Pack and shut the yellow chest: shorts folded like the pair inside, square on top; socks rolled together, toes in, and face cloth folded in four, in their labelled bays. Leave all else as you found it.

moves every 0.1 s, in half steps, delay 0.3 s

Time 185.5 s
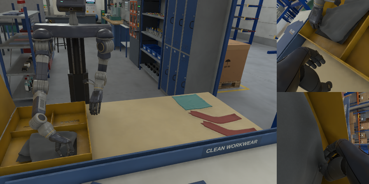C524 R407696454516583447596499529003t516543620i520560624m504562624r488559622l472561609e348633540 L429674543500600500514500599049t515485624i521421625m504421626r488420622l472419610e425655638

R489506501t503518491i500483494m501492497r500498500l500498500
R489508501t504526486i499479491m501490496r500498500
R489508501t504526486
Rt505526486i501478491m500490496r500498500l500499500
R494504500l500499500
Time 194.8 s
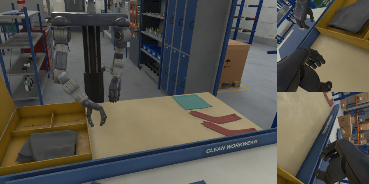C524 R452655477515584448596500528030t515525624i521570626m504569625r487569621l472571609e381620558 L465654554501600500514500599049t515485624i521421625m504421626r488420622l472419610e461635649

B500565500
B501567500
B501569500
B501570500
B500570500
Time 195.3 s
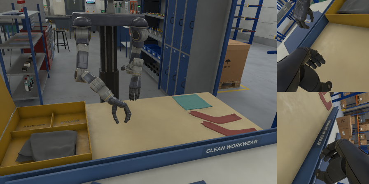C524 R486655487515584448596500528030t515525624i521570626m504569625r487569621l472571609e415620568 L499654564500600500514500599049t515485624i521421625m504421626r488420622l472419610e495635659

B500569499
B500569499
B500568500
B500567500
B501565500
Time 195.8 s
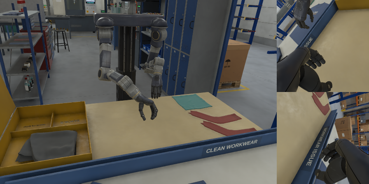C524 R523655498515584448596500528030t515525624i521570626m504569625r487569621l472571609e451620579 L536654575500600500514500599049t515485624i521421625m504421626r488420622l472419610e532635670

B501562500
B500559500
B500556499
B500553499
B500548500
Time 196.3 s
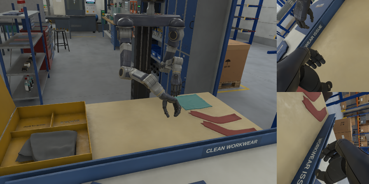C524 R557655508515584448596500528030t515525624i521570626m504569625r487569621l472571609e485620589 L570654584500600500514500599049t515485624i521421625m504421626r488420622l472419610e566635679

B500544500
B501539500
B501535500
B500529500
B500524500
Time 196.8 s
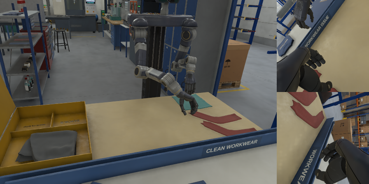C524 R582655515515584448596500528030t515525624i521570626m504569625r487569621l472571609e510620596 L595654592500600500514500599049t515485624i521421625m504421626r488420622l472419610e591635687

L495498503500500500500 B500518500
B500513500
B500507500
hold
hold
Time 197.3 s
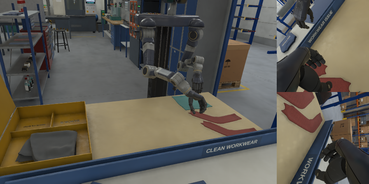C524 R594655519515584448596500528030t515525624i521570626m504569625r487569621l472571609e522620600 L607654595500600500514500599049t515485624i521421625m504421626r488420622l472419610e603635690

R504498511504506498500t500496500i500503500m500504500r500504500l501504500 L520494496500498500500t500498500i500502500m500503500r500503500l500501500
R512496523507514498500t500491500i500509500m500509500r500509500l501509500 L548488491500494500500t501493500i500503500m500502500l500502500
R521494531510516498500 L565486490500492500500t500498500i500502500m500502500l500501500
R523494531510518498500l500505500 L571486488500492500500l500501500
R522494532510520498500 L574486482500492500500
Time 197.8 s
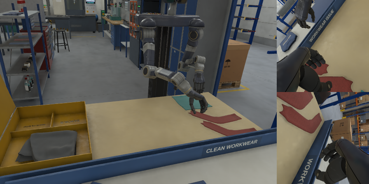C524 R595655521513585449597499523038t515521624i521573626m504574625r487574621l473576609e523622601 L611653594500600500512500599045t515483624i521423625m504423626r488422622l472420610e606636688

R522494535513520498500 L575486478500492500500
R524494537514522496500 L579486476498490499500
R524494539514524496500 L582486473498490499500
R526494541514526496500 L586488469500488500500
R527494542514526496500 L587490467500488500500
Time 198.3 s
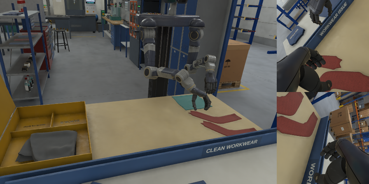C524 R601654530507590457600495504048t515516624i521579626m504578625r487578621l473581609e525624606 L632649588500600500504500600044t515483624i521423625m504423626r488423622l472421610e620637678

R527494542515526498500 L587490464500490500500
R527494542517526496500 L587492461498490499500
R526494544515526495500 L585494457498488499500e566474467
R526494544515526495500 L581496456498488499500
R527492542515526498500 L579496455496488499500
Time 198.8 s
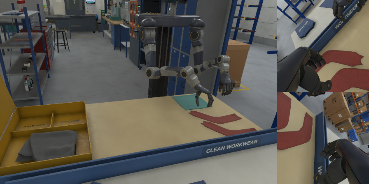C524 R609652541501595470597492479048t515516624i521579626m504578625r487578621l473581609e529627611 L656647578500600501494499600045t515483624i521423625m504423626r488423622l472421610e638633668

R526494541515526498500 L575498454494488498500
R524494539514526496500 L573502452494488498500
R521494540514524496500 L569504451494490498500
R521494537514522496500 L563504452494490498500
R519494536514522496500 L560504452494490498500
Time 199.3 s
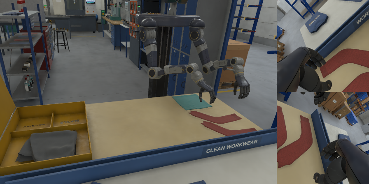C524 R616651553498599484589494454048t515516624i521579626m504578625r487578621l473581609e533627614 L679647564500600498483502598045t515483624i521423625m504423626r488423622l472421610e652626659

R519494533511520496500 L555506455494490498500
R516496530510518498500 L548508457494492498500
R513496527510518498500 L543508460494492498500
R512496523510514498500 L534506464496494499500
R505498515504508498500 L518502479
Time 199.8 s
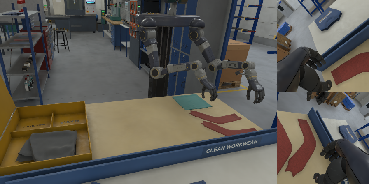C524 R623650562499600496578498437048t515516624i521579626m504578625r487578621l473581609e538627616 L696649551502600494474506596045t515483624i521423625m504423626r488423622l472421610e659617649

L504500495498498499500
R497498503500500500500
hold
hold
hold
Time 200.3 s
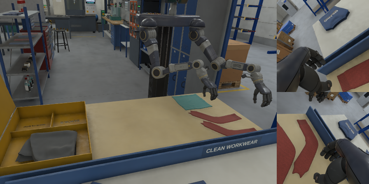C524 R625650566500600500573500431048t515516624i521579626m504578625r487578621l473581609e540626617 L701650545502600492471508595045t515483624i521423625m504423626r488423622l472421610e661613644

L497498500
hold
hold
L496496502
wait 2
R497502500 L496502502
R497512500e500512497 L496512502e506510500
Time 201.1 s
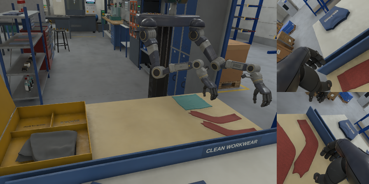C524 R625650566500600500573500432048t515516624i521579626m504578625r487578621l473581609e540626616 L701650545502600492471508595045t515483624i521423625m504423626r488423622l472421610e660613644

R497528503e501530496 L497526503e506526500
R497540503e501540498 L499538502e503538497
R497548500e500542500 L497548500e500540497
R497550500e499542502 L496550502e498540499
R496544502e500540500 L497544503e498540499
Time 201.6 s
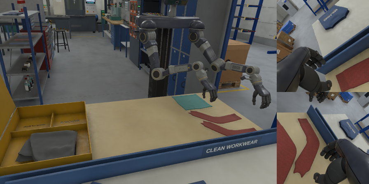C524 R625656566500600500573500432048t515516624i521579626m504578625r487578621l473581609e539632616 L701656545502600492471508595045t515483624i521423625m504423626r488423622l472421610e661619645

R497538503e501538498 L499536502e500538497
R497536503e503538497 L499534502e501538496
R497538500e503540497 L497536503e500538497
R497538500e501540498 L496538502e500538497
R499538502e501538498 L497538500e500538497
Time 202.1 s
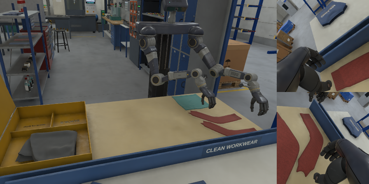C524 R625669566500600500573500432048t515516624i521579626m504578625r487578621l473581609e539644617 L701669545502600492471509595045t515483624i521423625m504423626r488423622l472421610e661630645

R497538503e501538498 L497536500e501538496
R497532503e503538497 L497530503e503536497
R497518500e504530495 L497518503e504528498
R497504500
hold
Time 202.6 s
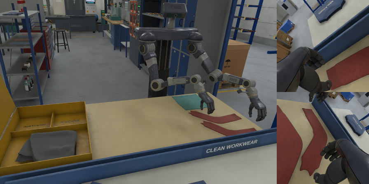C524 R625679566500600500573500432048t515516624i521579626m504578625r487578621l473581609e539655617 L701679545502600492471508595045t515483624i521423625m504423626r488423622l472421610e661641645

hold
hold
hold
R504514495 L501512493503500500500r500503500l500504500
R509530492 L505528485507500501500t501490499i500506499m500503499
R511542491 L507538480509500502500t500497500i500503500m500503500l500501500
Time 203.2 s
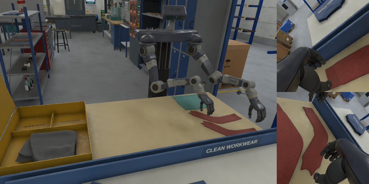C524 R624680566500600500573500432048t515516624i521579626m504578625r487578621l473581609e540656616 L701680545502600492471509595045t515483624i521423625m504423626r488423622l472421610e661643645

R508546491501500498500 L506544481509500502500t501490498i500506499m500504499l500500499
R504548495 L502546489507500501500t501478495i500512498m500507499
R500548500 L500546494t499503500i500499500m499500500
R499542502 L500542497t499511502m500498501
R497536503 L498534499500500500500t499514503m500497501
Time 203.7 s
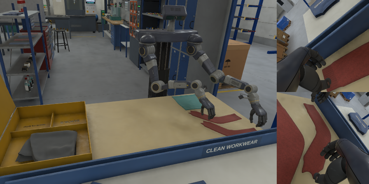C524 R627690563500600501573500432048t515516624i521579626m504578625r487578621l473581609e540656617 L703690541500600499471501596030t516474623i521429625m504427625r488426622l472424609e661637636

R497522503 L496518502
R497506500 L497504503
hold
hold
hold
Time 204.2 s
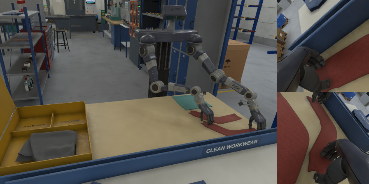C524 R627699563500600501573500432048t515516624i521579626m504578625r487578621l473581609e539657618 L703699540500600500471500596038t515480625i521427625m504427625r488426622l472424609e660635633

hold
R499500502 L496498502
R499502502 L496500502
R497504503
R497504503 L497500503
R497504500 L497500503
R497504500 L496500502
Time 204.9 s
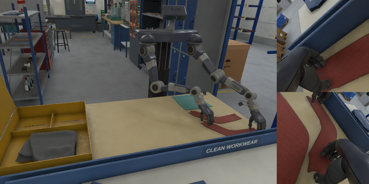C524 R628700563500600500573500432048t515516624i521579626m504578625r487578621l473581609e539657618 L703699540500600500471500596038t515480625i521427625m504427625r488426622l472424609e660635633

R497504500 L496500502
R497506503
R497508503
L499500502
L499502502
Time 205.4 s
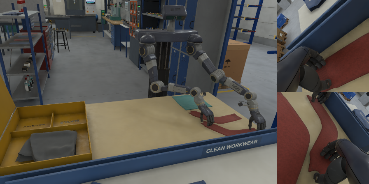C524 R628701563501600500573500432047t515516624i521578625m504578625r487578621l473581609e539657618 L703700540500600500471500596038t515480625i521427625m504427625r488426622l472424609e659635633

Rm500502501
hold
hold
L496500502
hold
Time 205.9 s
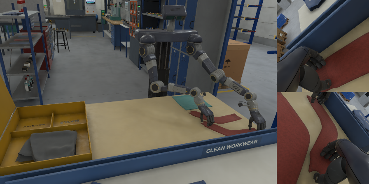C524 R628701563501600500573499432047t515516624i521578625m504577625r487578621l473581609e539657618 L703701540500600500471500596038t515480625i521427625m504427625r488426622l472424609e659635632

hold
Rm500503501 L497502503
R496506502t500503500i500499500m500500501r500494500l500494500
R497506500t500511499i500494500m500498500
R500506500t500502500i500499500m500499500l500495500
R500506500t501513498i500492499m500496499r500497500l500497500 Li500500501
R500506500t500499501i500497500m500498501r501500500l500499500
R500506500t500505499i500496499m500499500r500498500l500498500 Lt501500499
R498506499t501518495i500489498m500494499r500496500l500496500 Lt501495499i500501500m500501500r500507500l500507501
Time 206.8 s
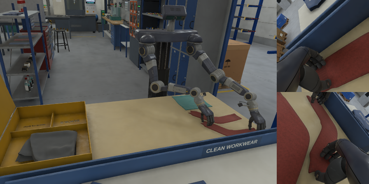C524 R628701563501600500573499432039t515522624i521575625m504575625r487573621l473575609e539657618 L703701540500600500471500596038t515480625i521427625m504427625r488426622l472424609e659634632

R498508499t503533488i499482496m500491498 Lt501490499i500504499m500502500
R500506500t503530487i499482495m500490498r500497500l500497500 L497500503t501481496i500510498m500505499
R499506502t502515494i500489497m500493499r500495500l500495500 Lt502471490i500516496m500508498
R499504502t501504500i500493499r500495500l500494500 L497500503t503468486i499518494m500511497r500503500l500503500
R498506499t500498502i500495499m500499501r500495500l500495500 Lt502482493i499511497r500504500l500504500
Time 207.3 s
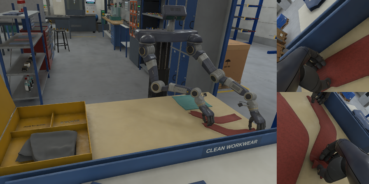C524 R629701562501600500573499432000t517548617i520560623m504565623r487568621l472570609e540656617 L703701540500600500471500596028t516473624i521430625m504428625r488432622l472430610e659635632

Rt499496503i500496500r500495500l500496500 Lt501491497m500505499r500505500l500505500
R500506500t499494503i500498500m500501501l500496500 L499500502t501496499i500508498r500505500l500505500
R500506500t500495503i500500501m500501502r500497500 Lt501497500i500508498m500502501r500504500l500504500
R498508499t500494503r500498500l500498500 L496502502t500501501i500506499m500501501r500503499l500503500
R498508499t500500501i500500501m500500501r500498500 Lt501496499i500509498m500502500r500503499l500502500
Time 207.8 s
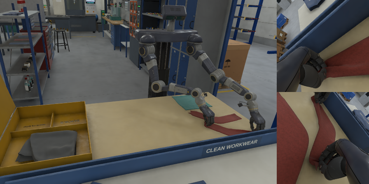C524 R630701561501600500573499432000t516545620i521558623m504561623r487560621l472563609e541656616 L703701540500600500471500596000t516452618i520439624m504440622r488437622l472435610e659634632

R498508499i500499500m500500501r500498500l500498500 Lt501496499i500508498m500502500r500503500l500502500
R500508500t501511495i500494498m500497499r500498500 Lt502486494i500513495m500505498l500502500
R500508500t503524488i499487495m500493498r500498500l500498500 Lt503478488i499518492m500507497
R500506497t504527484i499485493m500492497 Lt503477487i499519492m500507497r500501500l501502500
R500506497i499485493l500499500 Li499520492r500502500
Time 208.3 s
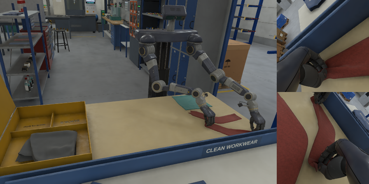C524 R630701560501600500573499432000t516543622i521556624m504559624r487557622l472559609e542655616 L703701540500600500471500596000t516453619i521441625m504441624r488442622l472440610e659634632

Rt505522487i500483493m501495498r500499500l500498500 Lt503478487m501507498
Lt503478487i497521492r500502500l500502499
Rt506522487m501494498r500498500 Lt502477486i496521491
Ri498483492l500499500 Li498522491m500507497r500502500l500502500
Rt505522487i498483492l500499500 Lt504476486
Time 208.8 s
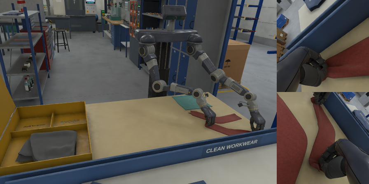C524 R631701559501600500573499432000t514551619i521555624m504555623r487555621l472557609e543654615 L703701540500600499471501596000t518451619i523440625m504445623r488445622l473442610e659634632

R497506503i500482492r500499500 L498506506i499524490m501507497
Li492521491r500501500l500501500
Ri502480492m500494498l500499500 Li490519492m501507497r500501500l500501500
Rt506522487r500499500 Ll500501500
Ri501480491 Li493520491r500501500l500501500
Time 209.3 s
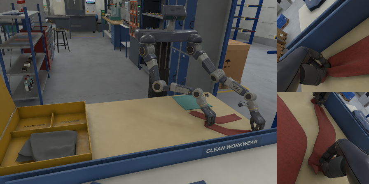C524 R631701559501600500573499432000t514552618i518556624m504554623r487553622l472555609e543654615 L703701540500600499471501596000t519447618i530444625m504446623r488447622l473445609e659634632

Rt506523486i502479491m501494497r500499500l500499500 Li499523489
Rt506523486m501493497r500499500 Lt505480488m502509496
R496506505r500499500l500499500 L496504505
R496500505t500491506i497500502m500498502r500495500l501495500 L495500506i496523490
R496498505i497500502 L495498506t502479487m500510495r500501500l500501500
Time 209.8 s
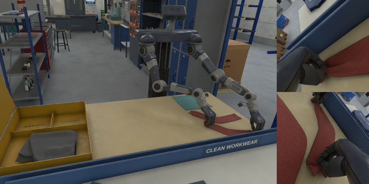C524 R631701559501600500573499432000t515553618i524552624m504554623r487552622l472554609e543654615 L703701540500600499471501596000t516447618i523441626m503444624r488448622l473446609e659634632

Ri498497500m500497501
Rt501498502i499493498m500494499 Li500525489
R499498502500500500500t502500501i499494498m500498499 L497498503
Rt503512494i498487495m500494497
Rt505526485i497479490m501490494 L496498502
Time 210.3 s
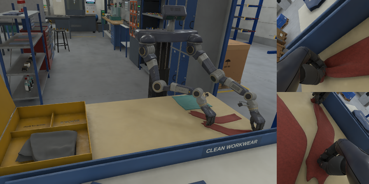C524 R631701560501600500573500432000t514549623i522553626m504552626r487547622l473549609e543654615 L703701540500600500471500596000t514446618i519441626m502445624r488449622l472447609e659635633

Rt507532480i496474488m501487493
Ri497476488
Rm503488493
Rt507530482i497479489m504488494
Rt507529482
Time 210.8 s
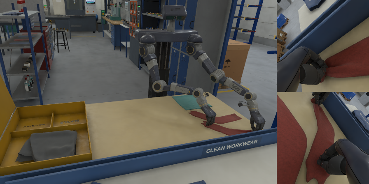C524 R631700560501600500573500432000t512553621i522549625m501551625r487547622l473549609e543654615 L703701540500600500471500596000t516446618i521441626m503444625r488449622l472447609e659635633

Rm499486493
R497500500t506531481
Rt506531481
hold
hold
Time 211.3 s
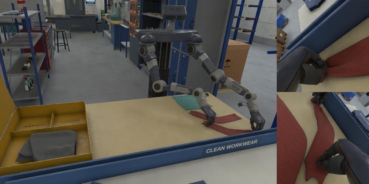C524 R631700560501600500573500432000t514553622i522548625m505552626r487547622l473549609e543654615 L703701540500600500471500596000t516446618i521441626m503444625r488449622l472447609e659635633

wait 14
R497496503t505521487i497485493m501493495r499505501l498504501
R497492503t502493501i500506501m500511500r499519503l496515503
R497488500t501463505i500531502m499528501r499533502l498532502
R497486500t502456504i499537500m499531501r499530499l501533499
R499486502t503462503i499527500m501520500r502518498l502521497
R499488502t500479498i498514498m501512498r502510498l502511497
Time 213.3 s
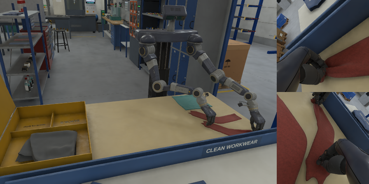C524 R631700560501600500573500432000t513554620i523551625m503557625r486560624l469560612e543654615 L703701540500600500471500596000t516446618i521441626m503444625r488449622l472447609e659635633

R499492502t499490499i499506499r501507499l502505498
R497494500r500504499l501503499
R498496499500498500500
R503496497500496500500
R504498495
